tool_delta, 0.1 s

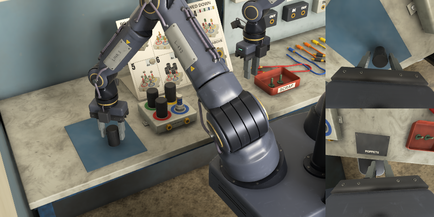R 253 705 1191, 0 100 0, 79 0 61, 24. L -205 820 1043, 0 100 0, 96 0 -28, 54. Base. Camera 860, -3 57 82, 100 5 0

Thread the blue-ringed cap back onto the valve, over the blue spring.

R500500500 L499500503500500500500
